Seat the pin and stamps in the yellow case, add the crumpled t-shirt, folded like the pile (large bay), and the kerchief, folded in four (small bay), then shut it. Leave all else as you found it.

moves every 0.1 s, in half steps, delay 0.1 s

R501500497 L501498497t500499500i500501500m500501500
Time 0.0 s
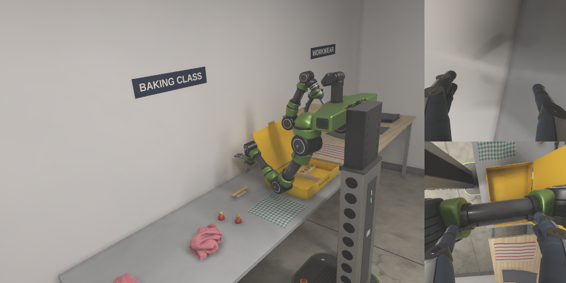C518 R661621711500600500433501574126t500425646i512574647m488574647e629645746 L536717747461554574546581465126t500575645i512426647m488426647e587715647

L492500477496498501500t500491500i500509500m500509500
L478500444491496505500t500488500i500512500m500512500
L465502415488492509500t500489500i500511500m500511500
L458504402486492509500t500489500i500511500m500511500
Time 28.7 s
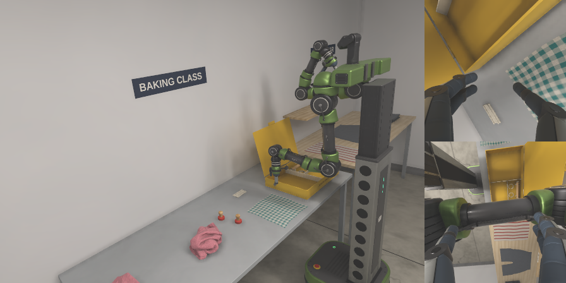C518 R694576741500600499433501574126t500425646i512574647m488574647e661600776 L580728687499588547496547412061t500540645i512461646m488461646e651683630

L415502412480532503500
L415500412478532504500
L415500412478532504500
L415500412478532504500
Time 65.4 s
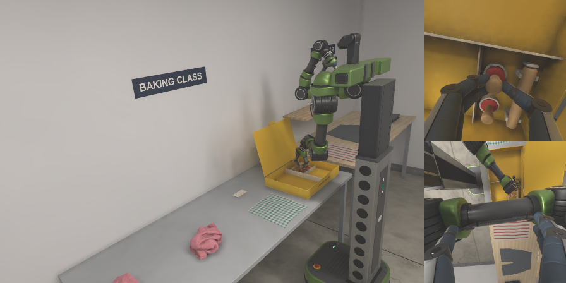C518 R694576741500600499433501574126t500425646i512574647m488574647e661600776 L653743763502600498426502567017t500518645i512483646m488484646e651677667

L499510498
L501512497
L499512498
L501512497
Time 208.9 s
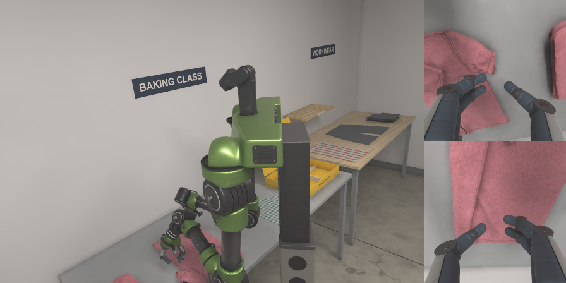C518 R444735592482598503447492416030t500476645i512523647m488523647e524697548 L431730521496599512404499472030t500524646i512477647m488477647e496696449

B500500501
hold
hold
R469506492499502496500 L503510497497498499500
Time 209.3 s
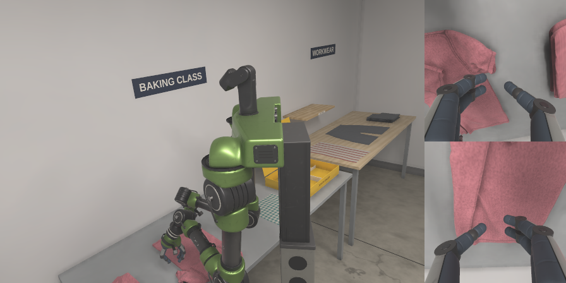C518 R444735592482598503446493416030t500476645i512523647m488523647e524697548 L431730522495599512404499473030t500524646i512477647m488477647e496696449

R438512486498506494500 L507520495496498499500
R411516483499508492500 L509528497495496498500
R407518483498508490500 L509530497495496498500
R407518483498508490500 L509530497494496496500
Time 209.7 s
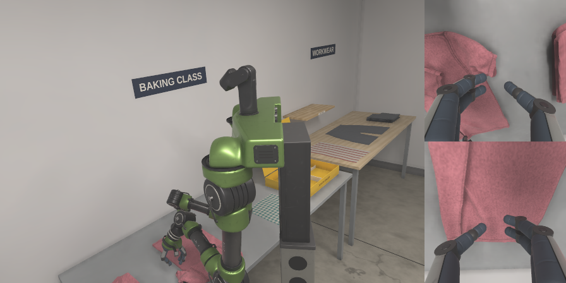C518 R431738590487599503443495418030t500476645i512523647m488523647e511696552 L432734521496600509404499471030t500524646i512477647m488477647e496696450

R408518482497508491500 L511528496492498496500
R408516482497508492500 L511528496493496498500
R408516480497508492500 L511528496493496498500
R408518480497508491500 L509530495495496498500
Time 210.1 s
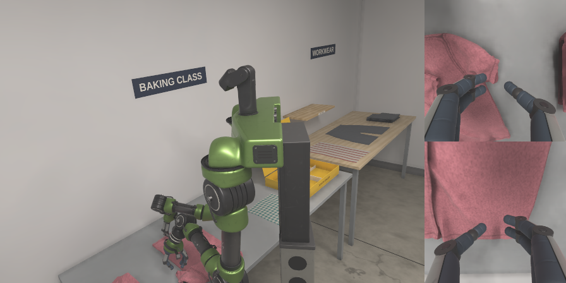C518 R415742587493600502438497421030t500476645i512523647m488523647e492691555 L433740521498600505405499469030t500524646i512477647m488477647e496696450

R407518483497508491500 L509530495495496498500
R407518483497508491500 L509530495495496498500
R413516483497508492500 L509528497495496498500
R440510488 L508518497495498498500
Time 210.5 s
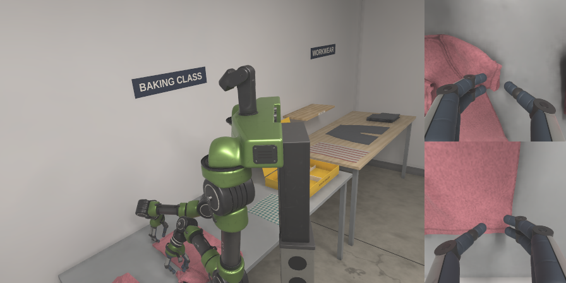C518 R398746584499600500435500424030t500476645i512523647m488523647e472680556 L435745520499600501406500467030t500524646i512477647m488477647e495696451

R472504493499502498500 L506508498
hold
hold
hold
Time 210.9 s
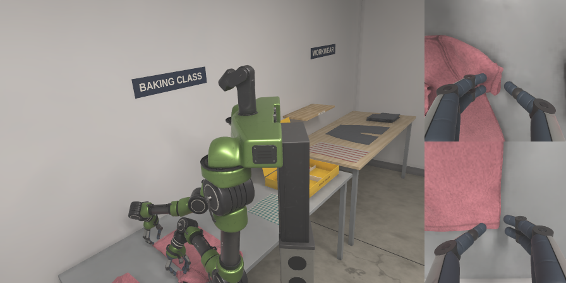C518 R394746583500600500434500425030t500476645i512523647m488523647e467677557 L435746520500600500406500466030t500524646i512477647m488477647e495696451

hold
hold
L501500497
L501500497
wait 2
R501510502500504500500 L501512497
R499524504500508500500 L499526498
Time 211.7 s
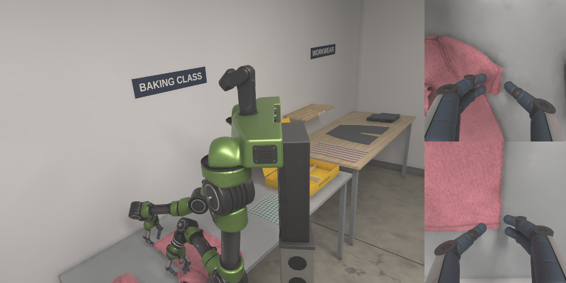C518 R395746583500600500434500425030t500476645i512523647m488523647e467677557 L435746520500600500406500467030t500524646i512477647m488477647e495696451

R496534508500512500500 L499536498
R496536508500512500500 L499536498
R498528505 L500528500
R501518502 L502520499
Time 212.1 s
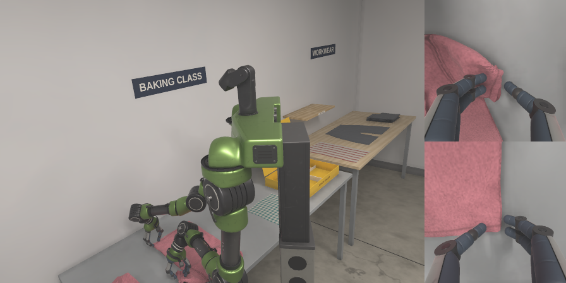C518 R394752584500600500430500429030t500476645i512523647m488523647e464674558 L435752520500600500406500466030t500524646i512477647m488477647e495696451

R502512499 L502512499
R504508499 L501510497
hold
hold
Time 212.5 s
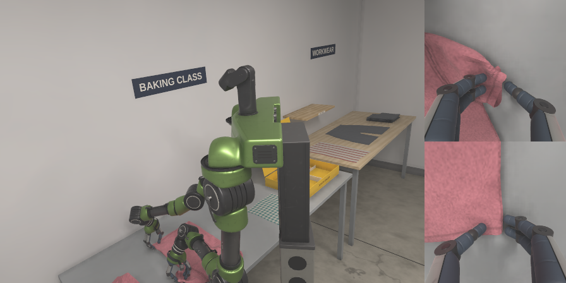C518 R394755585500600500429500430030t500476645i512523647m488523647e462672559 L435755520500600500406500467030t500524646i512477647m488477647e495696451

hold
Lm500499500
hold
hold
R501498497
Rt500499501
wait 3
R503498501t500506500i500494500m500495500 L504502499t500494500i500505500m500505500
R504498501 L506502500
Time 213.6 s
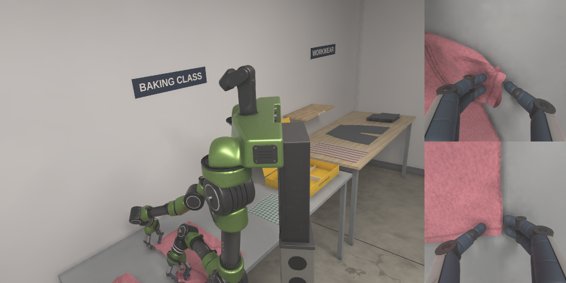C518 R394755584500600500429500430030t500476646i512522647m488523647e462672558 L435755520500600500406500467030t500524646i512477647m488477647e495696451

R505498502t500506500i500494500m500495500 L506502500t500494500i500505500m500505500
R505498502t500506500i500494500m500495500 L506502500t500494499i500504500m500504500
R506498504t500506500i500494500m500495500 L506502500t500494499i500504500m500504500
R508500504t500506500i500494500m500495500 L506502500t500495500i500504500m500504500
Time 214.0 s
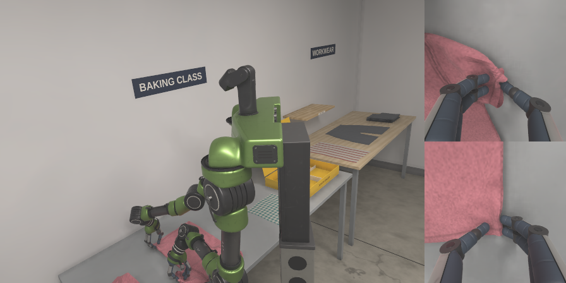C518 R394755585500600500429500430018t500482646i512516647m488518647e463673559 L435755520500600500406500466018t500517646i512482646m488483646e495696451

Rt500506500i500494500m500495500 L507502502t500496500i500504500m500504500
R507500502t500506500i500494500m500495500 L506502500t500496501i500504501m500504501
Rt500506500i500494500m500495500 L506502500t500495500i500504501m500504501
Rt500506500i500494500m500495500 Lt500495500i500504501m500504501
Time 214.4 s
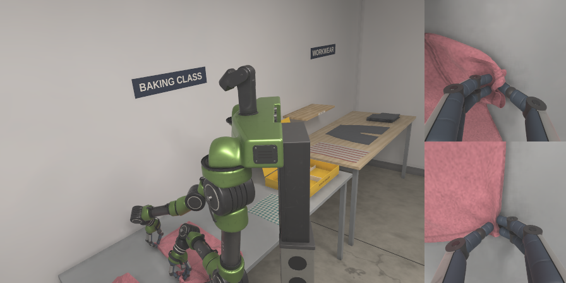C518 R395755586500600500429500430003t500490646i512508647m488512647e464674559 L436755521500600500406500466006t500511646i512488646m488488646e495696451

Rt500507499i500494499m500495500 Lt500494500i500505500m500505500
Rt500507499i500493499m500494500 Lt500494500i500505500m500506500
Rt500502498m500493499 Lt500494500i500505500m500506500
Rt500502498i500496498m500492499 Li500505500m500506500
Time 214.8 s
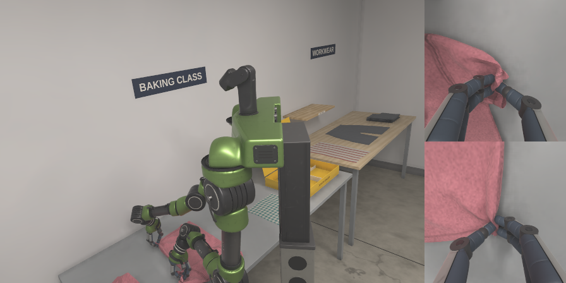C518 R395755586500600500429500430000t500493647i512507649m488509648e464674559 L437755521500600500406500467000t500506646i512492647m488493647e496696451

Rm500492499 Lt500497499i500506500m500501500
R502500499t500513494i500489495m500492496 Li500507499m500501499
Rt500522489i500483492m500487492 Lt500491496i500505497m500506497
Rt500528485i500478489m500482489 Lt500482491i500511494m500513494
L501504497t500475486i500517491m500519491
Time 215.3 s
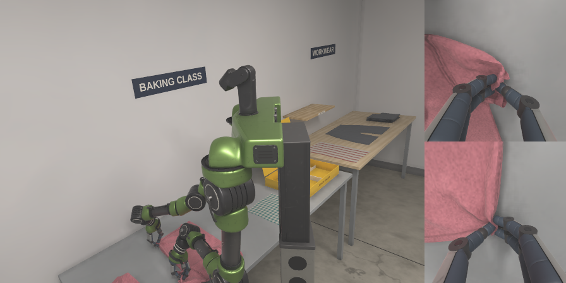C518 R395755586500600500429500430000t500493646i512505648m488505647e464674559 L437755521500600500406500466000t500506647i512494647m488493647e495696451

R502494499 L503496497t500474484i500519490m500521490
R504488501t500525485 L504488499
R505482502 L504480501500498500500
R507478502 L505476502
R507478502 L507474502
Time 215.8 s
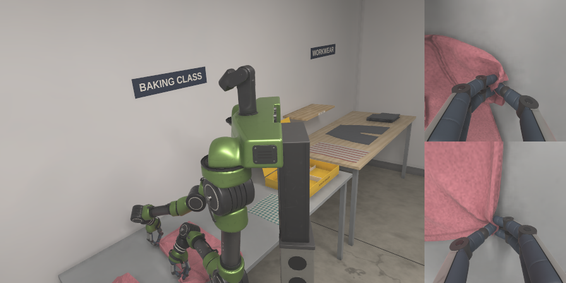C518 R395754586500600500429500430000t500494646i512504648m488505647e465675559 L437753521500600500406500466000t500504646i512495647m488495647e496696451

R507480502 L506474500500498500500
R505486502 L504482499
R503490501 L502490499
L502496499
